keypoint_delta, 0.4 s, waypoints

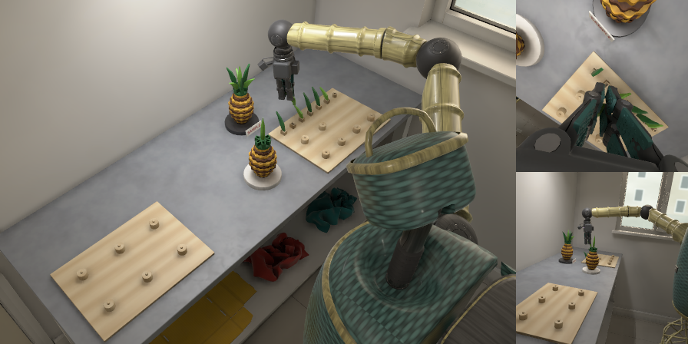R 91 1048 1347, 10 99 -4, 28 1 96, 5. Base. Camera 1997, 0 73 68, 100 1 0

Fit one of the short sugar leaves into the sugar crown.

R482445418508500504482500514 B500500500
